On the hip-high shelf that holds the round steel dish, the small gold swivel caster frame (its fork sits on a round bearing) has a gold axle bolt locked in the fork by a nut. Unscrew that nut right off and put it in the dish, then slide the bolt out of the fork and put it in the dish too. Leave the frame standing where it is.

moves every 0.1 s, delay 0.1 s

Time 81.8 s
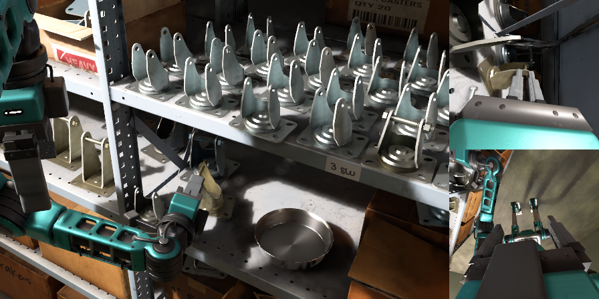C534 R442588369500600500523500403094e447547297 L482651454521499598513401496012e401644422

L499502497
hold
L500500499500500500500
hold
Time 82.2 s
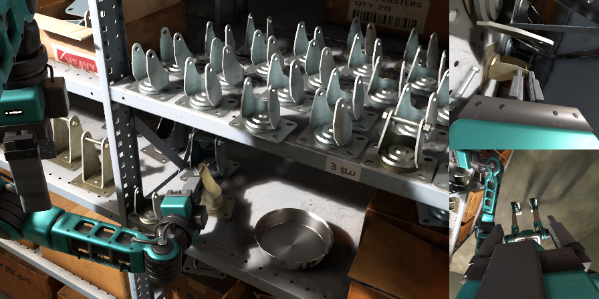C534 R442588369500600500523500403094e447547297 L482652454520500598483402504012e400644421

hold
L498500498500501508500
L494501496498502515500
L487506499492502514500
L482510504486501511500
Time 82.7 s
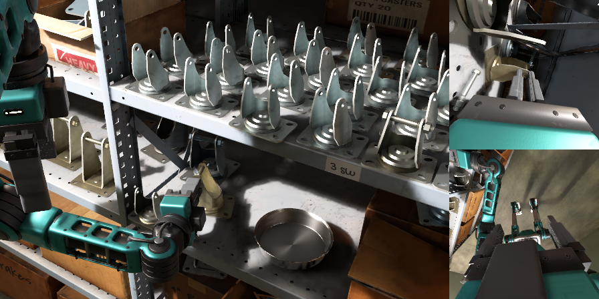C534 R442588369500600500523500403094e447547297 L481652452522504598494400505012e399645422

L485510509487500507500
L491508512490500504500
L498505514
L504502513
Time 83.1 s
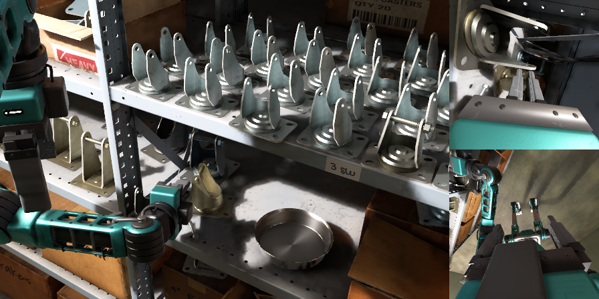C534 R442588369500600500523500403094e447547297 L475656456521524595506403524012e392649424

L509500504
L509499496
L509499491
L510500490
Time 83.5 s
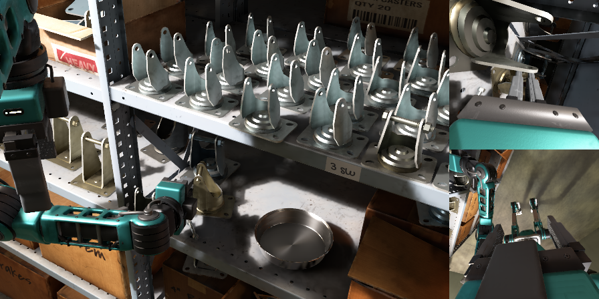C534 R442588369500600500523500403094e447547297 L477657458521525594506403524012e394648424

L511500492499500500500
L512500493
L513500496
L514500498
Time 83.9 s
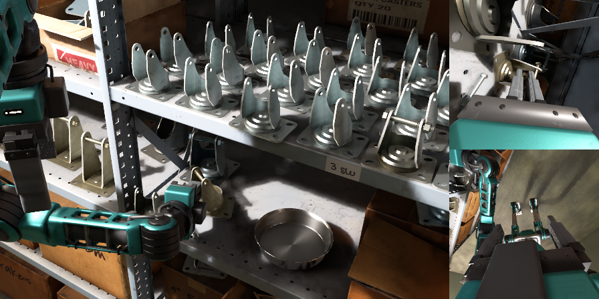C534 R442588369500600500523500403094e447547297 L482657454521526594506403525012e399645421

L512500499
L508500500
L504499497
L500498493
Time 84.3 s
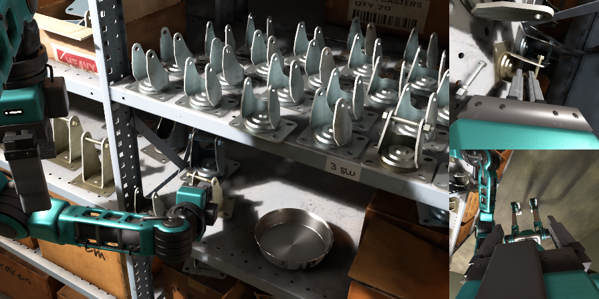C534 R442588369500600500523500403094e447547297 L487656454521526594506403525012e404642420

L499496487501501501500
L500495484503504504500
L506495485506509508500
L511496488508514513500
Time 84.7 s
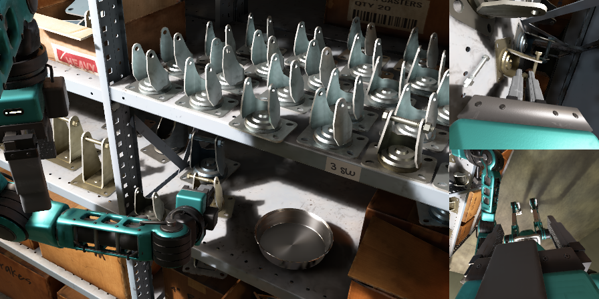C534 R442588369500600500523500403094e447547297 L487655449523525594509403523012e404642418

L516497491510518517500e496504513
L519497492512521519500e495503517
L520497493513522520500e495502518
L519498492512522520500
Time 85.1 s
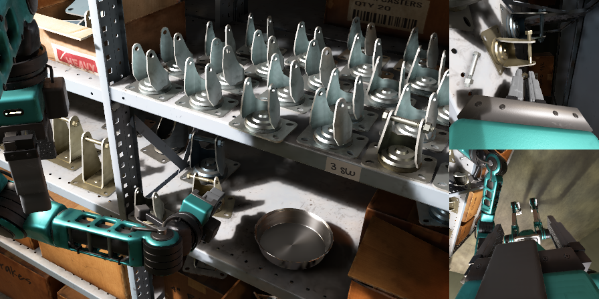C534 R442588369500600500523500403094e447547297 L494653445542519589536407503012e402643422

L519499491512521520500
L519499491513522519500
L519498492513522519500
L518499491512522520500
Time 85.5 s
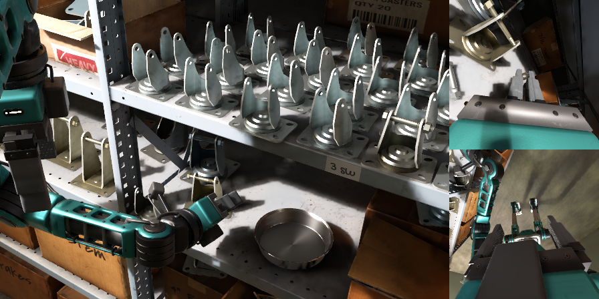C534 R442588369500600500523500403094e447547297 L502653441563520575558424471012e400643429

L518500491512521520500
L518501490513522520500
L518501490512522520500
L518503490511521521500
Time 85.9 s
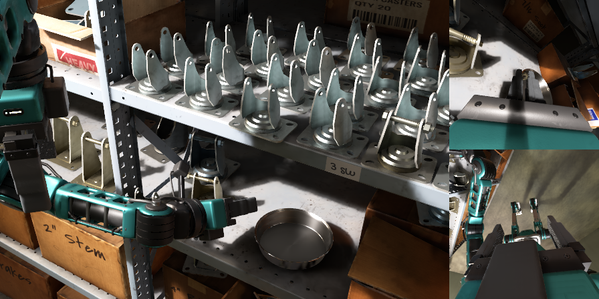C534 R442588369500600500523500403094e447547297 L510653437577529556563451439012e401640437

L519505490511521522500
L519507490510521522500
L518508489509520521500
L517508490508519520500
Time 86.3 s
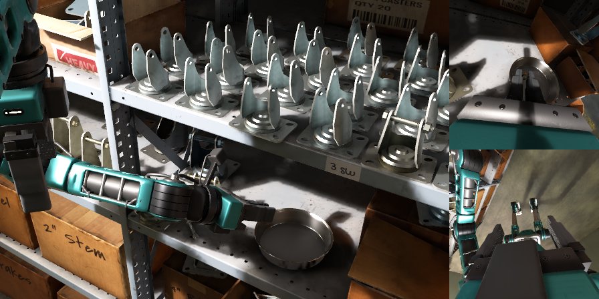C534 R442588369500600500523500403094e447547297 L519655433580548537550481416012e407632442

L513506492506514516500
L508504495504509510500
L503502497502505505500
hold
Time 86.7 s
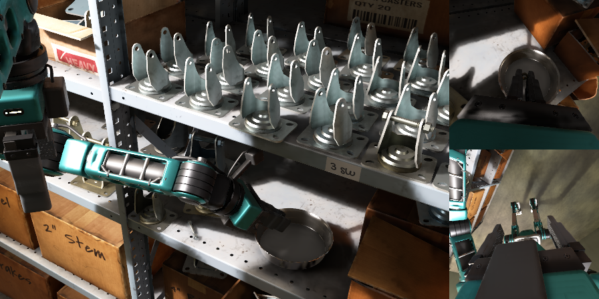C534 R442588369500600500523500403094e447547297 L525657430573563525533500406012e415624440

hold
hold
L500504501499499501500
L501508500499499502500
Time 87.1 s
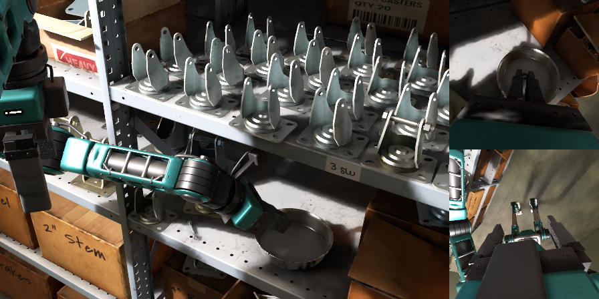C534 R442588369500600500523500403094e447547297 L525658429573564524532500405012e415623440

L502513499499500503500
L502518499499500504500
L502515499498500503500
L501510500499500502513
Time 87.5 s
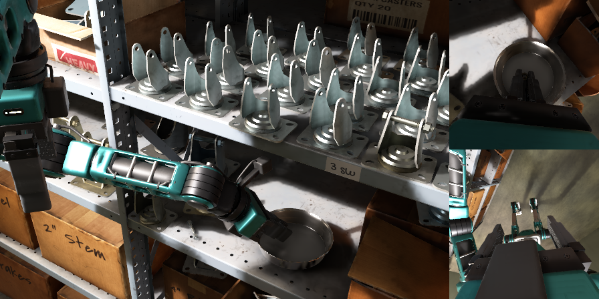C534 R442588370500600500523500403094e447547297 L526664429569568524532500405012e417623437

hold
hold
hold
L500500500
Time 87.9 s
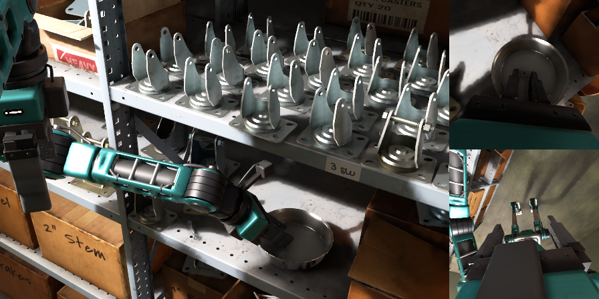C534 R442588369500600500523500403094e447547297 L526666429568569523532500405025e417622436

hold
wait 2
L500497500500498499500
L499492501499496498500
L497486503499494495500
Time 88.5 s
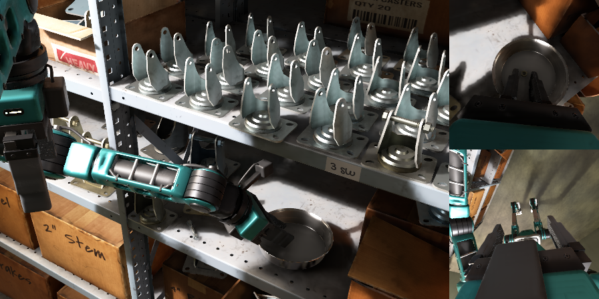C534 R442588369500600500523500403094e447547297 L526665429569569524534499406025e417622436

L495481506499490493500
L492479506498485491500
L489479508497482489500
L486483510496479487500
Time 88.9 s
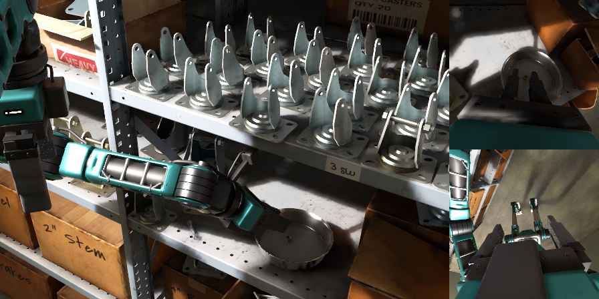C534 R442588369500600500523500403094e447547297 L523656431571561535550492414025e415624438

L483488511495476487500
L480492511495474487500
L478494511495473487500
L478495511494473486500
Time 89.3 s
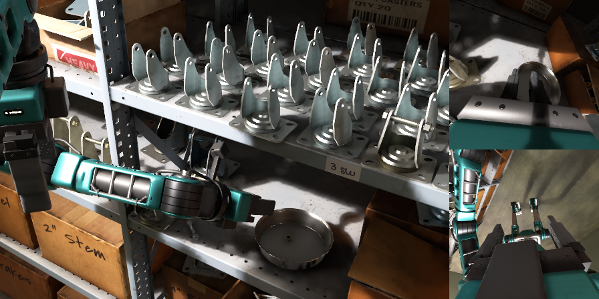C534 R442588369500600500523500403094e447547297 L515651436565551557574474438025e412629436

L477495511494473486500
L477495511494473487500
L477495511495473487500
L476495511495473487500
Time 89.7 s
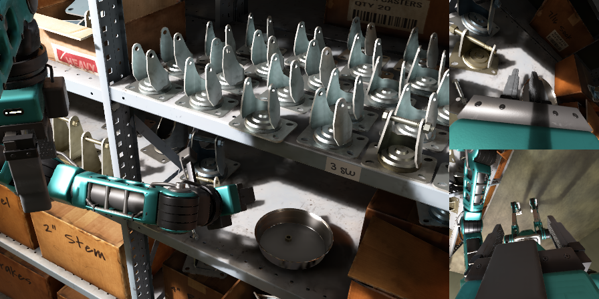C534 R442588369500600500523500403094e447547297 L505649441548544576585453474025e412632431

L475496510494473486500
L476496509494473486500
L476497509494473487500
L476497510494473487500
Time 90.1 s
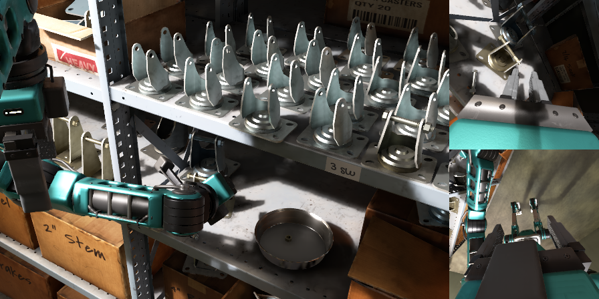C534 R442588369500600500523500403094e447547297 L494647445523544587575436512025e413632426

L476498511494473487500
L476500513494473487500
L477501514494474487500
L480502514495476488500e501499494
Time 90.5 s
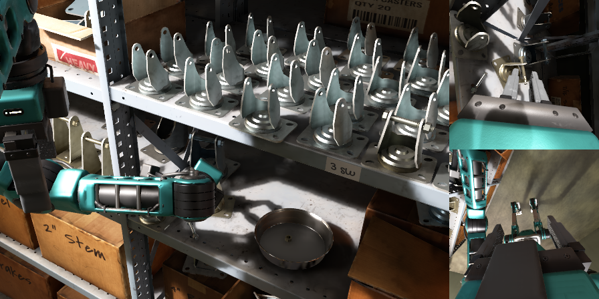C534 R442588369500600500523500403094e447547297 L483647450497550587549425545025e415630423

L484503512496480490500e500501488
L488503508497486494500e500502489
L493502505498492496500e500501494
L497501503499496498500e500500497
